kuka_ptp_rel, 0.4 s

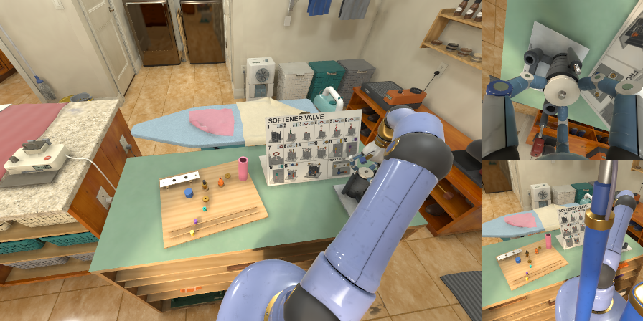R joints 51 49 14 65 -12 68 -32, 478 -406 134, -3 0 -100, 100 -9 -3, 51, tips 0 -35 137, 29 17 134, -28 16 133. Torso joints 573. Base. Camera 20 140 749, 69 -9 -72, -13 -99 0

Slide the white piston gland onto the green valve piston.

PTP_REL {A1 0.03, A2 -0.12, A3 0.01, A4 0.16, A5 0.01, A6 -0.07, A7 0.00}
GRIP(58.6)
SET_thumb({thumb_x 0.0, thumb_y -3.7, thumb_z 1.4})
SET_index({index_x 2.7, index_y 1.5, index_z 2.9})
SET_middle({middle_x -3.4, middle_y 1.3, middle_z 2.9})
